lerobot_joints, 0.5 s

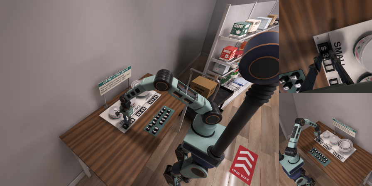R joints -29 51 -17 89 19 43 -86, 558 168 46, 0 0 -100, 100 0 0, 29. Torso joints 406. Base. Camera 50 694 944, 46 -63 -62, -81 -59 1
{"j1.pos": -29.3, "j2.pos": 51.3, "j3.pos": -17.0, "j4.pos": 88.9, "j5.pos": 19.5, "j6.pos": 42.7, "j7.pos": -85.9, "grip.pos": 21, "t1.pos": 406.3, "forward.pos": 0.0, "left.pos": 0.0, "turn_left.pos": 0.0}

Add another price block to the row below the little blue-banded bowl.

{"j1.pos": -29.2, "j2.pos": 51.5, "j3.pos": -16.8, "j4.pos": 88.7, "j5.pos": 19.5, "j6.pos": 42.8, "j7.pos": -85.9, "grip.pos": 32, "t1.pos": 406.3, "forward.pos": 0.0, "left.pos": 0.0, "turn_left.pos": 0.0}
